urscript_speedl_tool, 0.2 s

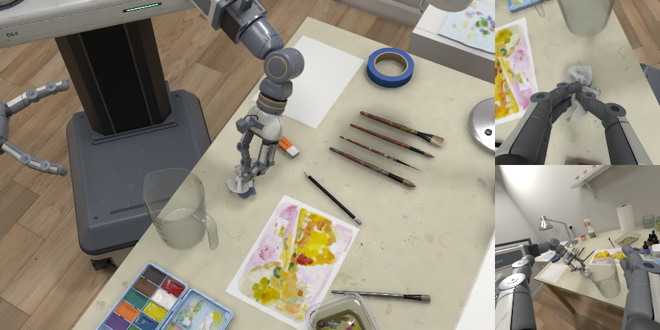R -356 814 636, 99 9 4, 0 37 -93, 126, tips 0 -75 146, 12 74 147, -12 74 147. L -43 1100 731, -32 83 -46, -66 15 74, 0, tips 0 3 145, 12 -2 146, -12 -5 147. Camera 1147, -4 83 56, 100 4 0

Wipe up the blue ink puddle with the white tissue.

speedl(in_tool([0.000, 0.000, 0.000, 0.00, 0.00, 0.00]), a=5) # right
rq_move(0) # right
set_thumb([0.000, 0.000, 0.000]) # right
set_index([0.000, 0.000, 0.000]) # right
set_middle([0.000, 0.000, 0.000]) # right
speedl(in_tool([-0.011, -0.004, 0.019, 0.00, 0.00, 0.00]), a=5) # left
rq_move(255) # left
set_thumb([0.000, 0.000, 0.000]) # left
set_index([0.000, 0.000, 0.000]) # left
set_middle([0.000, 0.000, 0.000]) # left
